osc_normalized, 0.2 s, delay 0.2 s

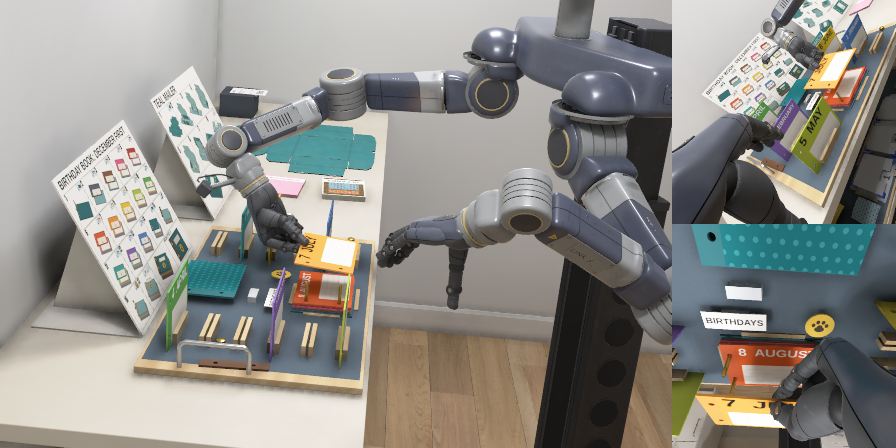R 477 -60 110, -67 72 -19, -5 -30 -95, 0, tips 15 40 123, 17 51 125, 7 45 63, -10 42 56, -22 42 51. L 374 328 206, 14 -22 -97, -54 80 -26, 96, tips 15 12 123, 21 -106 124, 4 -106 125, -13 -107 122, -28 -104 102. Base. Camera 835 1600 763, -23 -91 -34, -97 22 7

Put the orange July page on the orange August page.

[0.000, 0.000, 0.000, 0.000, 0.000, 0.000, 1.00, 0.000, 0.000, 0.000, 0.000, 0.000, 0.000, 0.000, 0.000, 0.000, 0.000, 0.000, 0.000, 0.000, 0.000, 0.000, 0.000, 0.000, 0.000, 0.000, 0.000, 0.000, -1.00, 0.000, 0.000, 0.000, 0.000, 0.000, 0.000, 0.000, 0.000, 0.000, 0.000, 0.000, 0.000, 0.000, 0.000, 0.000, 0.000, 0.000, 0.000]
